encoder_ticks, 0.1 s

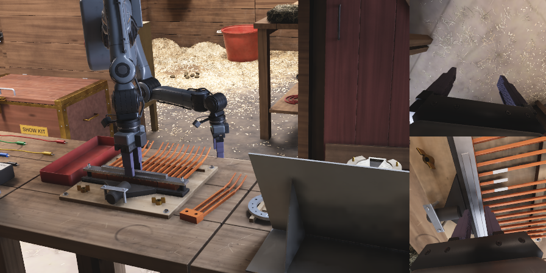R joints -2 133 -86 110 -1 23 123, 63 -683 917, 0 0 -100, 51 86 0, 32. L joints 10 -9 -41 81 -5 -94 47, 385 -72 699, 0 0 -100, 0 100 0, 94. Torso joints 396. Base. Camera 143 -2182 1561, 8 93 -35, 99 -11 -6
2022,3561,1075,3302,2033,2307,3450,32,2158,1947,1584,2964,1989,982,2580,94,396,0,0,2048

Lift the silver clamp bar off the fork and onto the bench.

2023,3562,1075,3303,2033,2306,3450,0,2158,1947,1584,2964,1989,982,2580,94,396,0,0,2048
